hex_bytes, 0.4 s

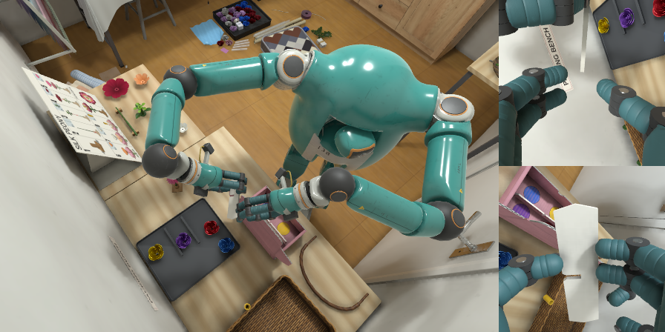R 11 704 267, 68 73 3, 73 -67 -13, 25, tips 0 -24 130, 12 19 131, -12 19 131. L 39 682 188, -76 64 -12, 64 77 3, 26, tips 0 22 145, 12 -21 146, -12 -21 146. Base. Camera 1050, 6 90 43, 100 -7 0

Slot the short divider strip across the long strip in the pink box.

800800800800800800EA680080080080080080080080080084880082D800800800CAF800800800800800800800800800800800800
